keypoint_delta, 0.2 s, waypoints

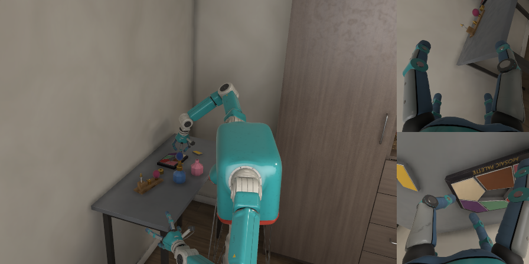R -86 1042 2032, -15 97 19, -99 -15 1, 38, tips 0 -26 124, 96 0 108, 0 25 123, -96 0 108. L -123 1024 1263, -50 7 86, 84 28 46, 126, tips 0 73 123, 73 0 123, 0 -73 123, -73 0 123. Base. Camera 1098, 1 41 91, 100 -2 0

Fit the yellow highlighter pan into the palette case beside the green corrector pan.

R532501515502497515496502485t500500500i500500500m500500500r500500500
